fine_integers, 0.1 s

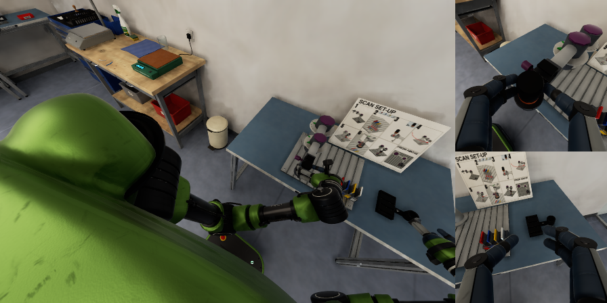R 555 -468 1050, 83 -12 -55, -14 -99 -1, 39, tips 0 -29 145, 12 28 147, -12 28 147. L 521 -48 1072, 61 53 -60, 65 -76 -2, 38, tips 0 26 145, 12 -29 147, -12 -28 146. Base. Camera 90 40 1628, 45 33 -83, 59 -80 0
55508,-46754,105035,27047,-1983,14580,3948,0,-2894,14549,1151,2773,14679,-1151,2754,14655,52108,-4826,107208,-23980,-8671,-11994,3769,0,2639,14511,1151,-2862,14652,-1152,-2817,14633,0,0,0

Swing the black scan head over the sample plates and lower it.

55264,-49132,105184,27122,-2225,14092,3946,0,-2901,14544,1151,2782,14672,-1151,2763,14649,52093,-4762,107141,-24513,-7664,-12397,4272,0,2855,14515,1152,-3162,14652,-1152,-3117,14633,-6,1,0
